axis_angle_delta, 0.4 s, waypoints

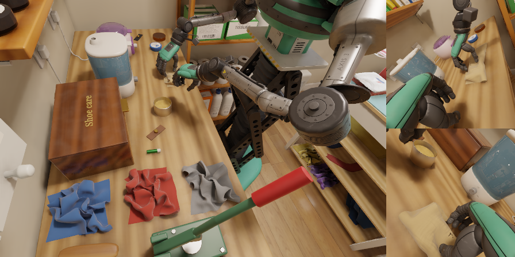R 366 -225 29, -5 -3 -100, 88 47 -6, 42, tips 15 19 124, 21 76 125, 4 76 126, -13 76 122, -28 75 110. L 330 -24 102, 14 -19 -97, -56 79 -24, 24, tips 15 -27 125, 21 -67 126, 4 -67 125, -13 -67 122, -27 -69 109. Base. Camera 492 596 614, -21 -59 -78, -97 22 10

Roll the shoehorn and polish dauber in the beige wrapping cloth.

right position: 0.0 -0.1 1.1; gripper: 4.7; thumb: 0.0 -0.3 0.0; index: 0.0 0.1 0.0; middle: 0.0 0.3 0.0; ring: 0.0 0.3 0.0; little: 0.1 0.5 0.0
left position: 0.0 0.0 0.0; gripper: 2.4; thumb: 0.0 0.0 0.0; index: 0.1 0.0 -0.1; middle: 0.0 0.0 0.0; ring: 0.0 0.0 0.0; little: 0.0 0.0 0.0
base: 0.0 0.0 0.0
